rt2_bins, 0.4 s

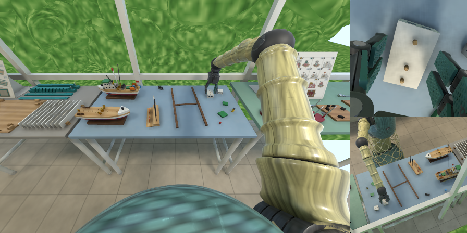R 950 -462 848, 0 0 -100, -21 -98 0, 65. Base. Camera 130 -14 1408, 70 -12 -71, -16 -99 0

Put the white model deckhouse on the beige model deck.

0 128 128 114 128 128 128 106 128 128 128
